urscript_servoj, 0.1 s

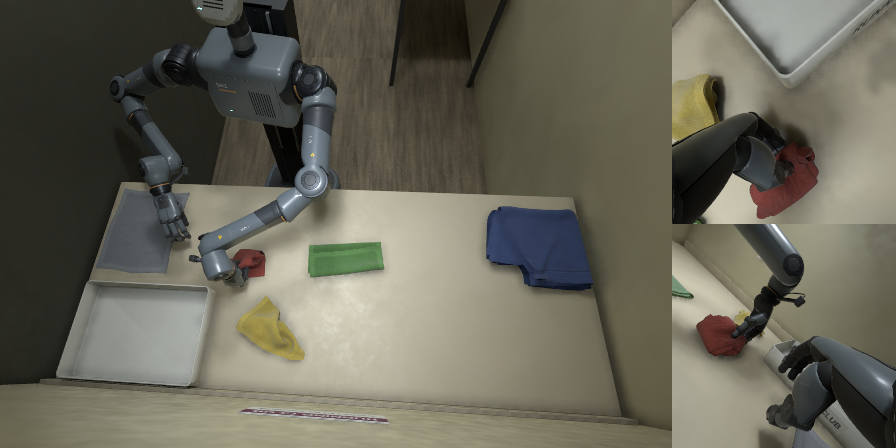R joints 4 66 -33 132 21 -33 39, 515 -156 110, 31 21 -93, 80 48 37, 49, tips 16 14 123, 27 80 125, 6 80 125, -16 80 121. L joints 71 29 -73 68 86 -85 61, 578 37 47, -71 -11 -70, -69 -11 72, 3, tips 18 -41 122, 25 -61 125, 6 -61 125, -13 -52 119. Torso joints 642. Base. Camera 816 482 1196, -37 -12 -92, -23 97 -4
servoj([0.0660, 1.1603, -0.5705, 2.3015, 0.3739, -0.5800, 0.6892]) # right
rq_move(124) # right
set_thumb([0.016, 0.014, 0.123]) # right
set_index([0.027, 0.080, 0.125]) # right
set_middle([0.006, 0.080, 0.125]) # right
set_ring([-0.016, 0.080, 0.121]) # right
servoj([1.2395, 0.5063, -1.2740, 1.1947, 1.5038, -1.4903, 1.0597]) # left
rq_move(247) # left
set_thumb([0.018, -0.041, 0.122]) # left
set_index([0.025, -0.061, 0.125]) # left
set_middle([0.006, -0.061, 0.125]) # left
set_ring([-0.013, -0.052, 0.119]) # left
set_torso([0.642])
set_base([0.000, 0.000, 0.0000])

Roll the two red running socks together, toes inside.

rq_move(123) # right
set_index([0.026, 0.079, 0.125]) # right
set_ring([-0.015, 0.080, 0.121]) # right
servoj([1.2357, 0.5070, -1.2773, 1.1954, 1.4932, -1.4800, 1.0709]) # left
rq_move(255) # left
set_thumb([0.022, -0.070, 0.106]) # left
set_index([0.023, -0.039, 0.115]) # left
set_middle([0.006, -0.049, 0.119]) # left
set_ring([-0.013, -0.051, 0.119]) # left
set_base([0.000, 0.000, -0.0003])
